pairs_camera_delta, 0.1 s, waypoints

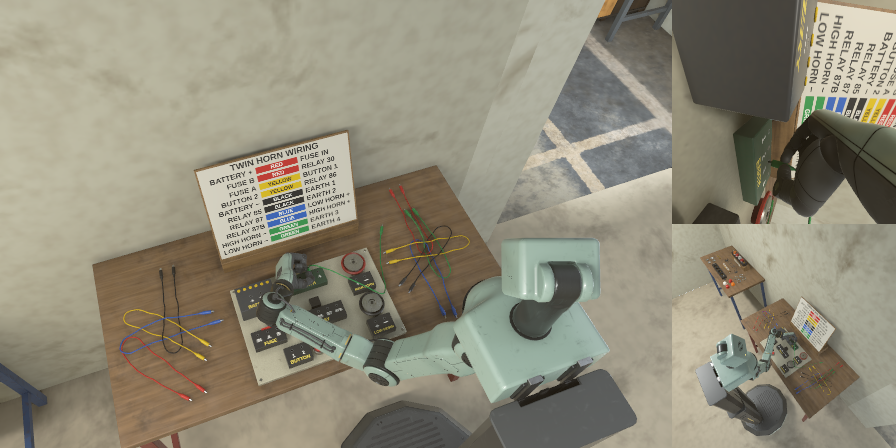R -82 144 1718, 72 -3 70, -48 -74 46, 0, tips 21 43 129, 25 65 132, 8 54 76, -14 51 68. Base. Camera 1574, 3 -56 -83

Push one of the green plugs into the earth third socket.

position x=+1 y=+0 z=+4 rotation rx=+1.1 ry=+1.9 rz=-1.2 grip=+1 thumb thumb_x=+5 thumb_y=+23 thumb_z=-14 index index_x=+6 index_y=-24 index_z=-18 middle middle_x=+0 middle_y=+0 middle_z=+0 ring ring_x=+0 ring_y=+0 ring_z=+0 | base forward=+0 left=+0 turn_left=+0.0
